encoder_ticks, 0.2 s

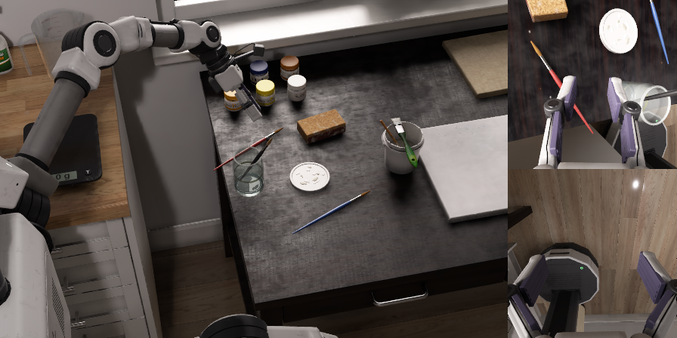R joints 121 0 68 0 -53 0, 679 -248 115, 0 0 -100, 0 -100 0, 96. L joints 130 56 60 3 -53 -52, 593 636 135, 45 -36 -82, -11 -93 35, 36. Torso joints 572. Camera 354 -859 1493, 11 69 -72, 98 -19 -4
3422,2050,2822,2047,1449,2047,96,3532,2689,2733,2086,1441,1451,36,572

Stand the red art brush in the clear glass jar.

3422,2050,2822,2048,1449,2047,96,3464,2618,2665,2004,1414,1656,36,572
